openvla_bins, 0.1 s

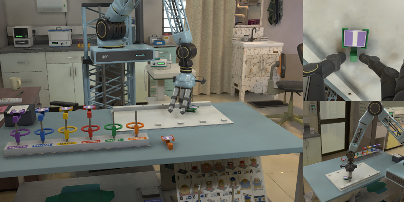R 170 28 1733, 0 97 25, -42 23 -88, 28, tips 0 -29 175, 30 119 162, 0 23 177, -30 121 160. Base. Camera 524, -1 -96 -27

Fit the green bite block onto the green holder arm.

128 128 128 128 128 128 0 128 133 126 128 126 130 128 121 125 128 126 130 128 128 128
